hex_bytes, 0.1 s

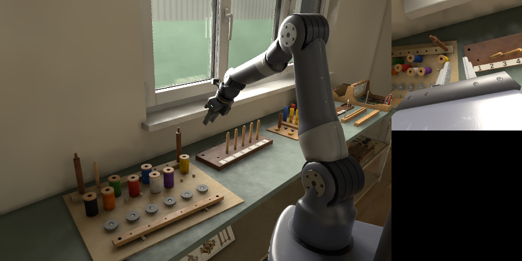R 58 412 1107, -39 84 37, 68 -1 73, 31. Base. Camera 649, 0 38 92, 100 -1 0

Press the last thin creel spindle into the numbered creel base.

85B6E481C80A8157E0B77800800800
